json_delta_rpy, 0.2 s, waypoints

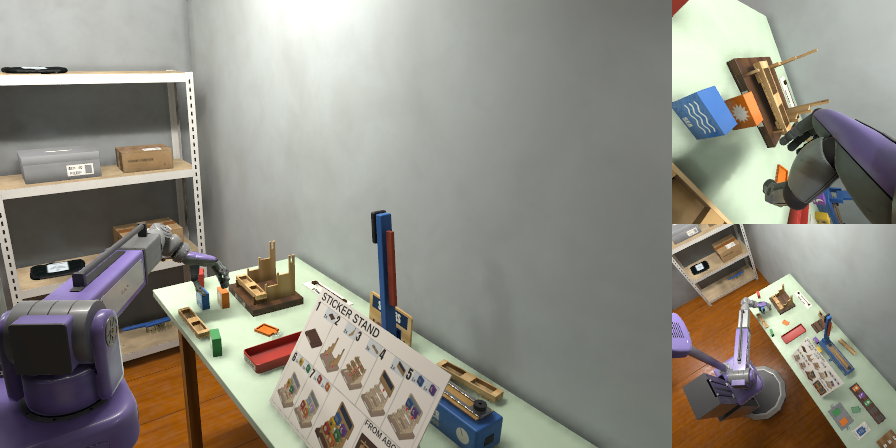R 517 451 100, 11 -48 -87, 99 8 8, 53, tips 15 14 122, 21 81 123, 4 82 123, -13 81 120, -27 83 106. Base. Camera -24 -949 797, 55 77 -31, 82 -58 1

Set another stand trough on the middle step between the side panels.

{"arm": {"position": {"x": -46.7, "y": -10.4, "z": -3.0}, "rotation": {"roll": 0.6, "pitch": 3.0, "yaw": -1.0}, "thumb": {"thumb_x": 0.1, "thumb_y": -0.2, "thumb_z": 0.0}, "index": {"index_x": 0.0, "index_y": 0.2, "index_z": 0.0}, "middle": {"middle_x": 0.0, "middle_y": 0.2, "middle_z": 0.0}, "ring": {"ring_x": 0.0, "ring_y": 0.2, "ring_z": 0.0}, "little": {"little_x": 0.0, "little_y": 0.2, "little_z": -0.1}}}
